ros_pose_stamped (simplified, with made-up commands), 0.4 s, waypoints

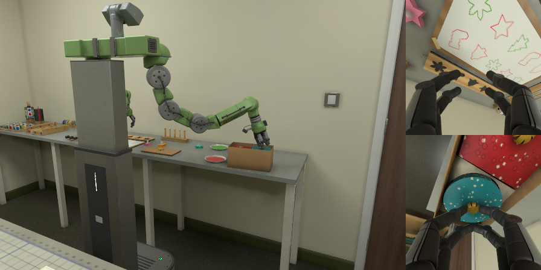R 465 -643 136, 22 -29 -93, 81 59 1, 19, tips 18 -17 146, 18 17 146, -18 5 142, -18 -5 142. L 544 436 145, 30 23 -93, -60 80 0, 47, tips 18 31 147, 18 -32 146, -18 -31 146, -18 32 146. Base. Camera -1053 -1021 544, 87 44 -22, 45 -89 0
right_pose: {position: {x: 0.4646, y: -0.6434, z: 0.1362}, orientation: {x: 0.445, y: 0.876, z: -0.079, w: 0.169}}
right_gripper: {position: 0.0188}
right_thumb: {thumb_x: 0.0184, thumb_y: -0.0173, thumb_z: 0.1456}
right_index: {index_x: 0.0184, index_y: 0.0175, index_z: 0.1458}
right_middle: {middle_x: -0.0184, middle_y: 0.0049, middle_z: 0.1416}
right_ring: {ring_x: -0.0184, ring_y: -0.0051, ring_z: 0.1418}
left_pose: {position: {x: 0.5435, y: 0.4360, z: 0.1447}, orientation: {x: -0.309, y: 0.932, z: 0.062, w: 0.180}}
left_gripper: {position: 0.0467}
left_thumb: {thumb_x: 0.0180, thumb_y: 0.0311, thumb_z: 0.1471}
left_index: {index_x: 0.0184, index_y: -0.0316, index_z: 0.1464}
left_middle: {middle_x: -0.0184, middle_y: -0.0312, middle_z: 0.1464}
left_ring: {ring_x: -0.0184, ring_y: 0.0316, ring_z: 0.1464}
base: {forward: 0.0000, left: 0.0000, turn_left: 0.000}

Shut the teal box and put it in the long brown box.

right_pose: {position: {x: 0.4635, y: -0.6428, z: 0.1257}, orientation: {x: 0.442, y: 0.878, z: -0.082, w: 0.166}}
right_gripper: {position: 0.0045}
right_thumb: {thumb_x: 0.0184, thumb_y: 0.0077, thumb_z: 0.1336}
right_index: {index_x: 0.0184, index_y: -0.0196, index_z: 0.1247}
right_middle: {middle_x: -0.0184, middle_y: -0.0175, middle_z: 0.1279}
right_ring: {ring_x: -0.0184, ring_y: 0.0176, ring_z: 0.1281}
left_pose: {position: {x: 0.5437, y: 0.4359, z: 0.1449}, orientation: {x: -0.309, y: 0.932, z: 0.061, w: 0.180}}
left_gripper: {position: 0.0468}
left_index: {index_x: 0.0184, index_y: -0.0317, index_z: 0.1463}
left_middle: {middle_x: -0.0184, middle_y: -0.0310, middle_z: 0.1459}
left_ring: {ring_x: -0.0184, ring_y: 0.0317, ring_z: 0.1464}
base: {forward: -0.0001, left: 0.0002, turn_left: 0.000}
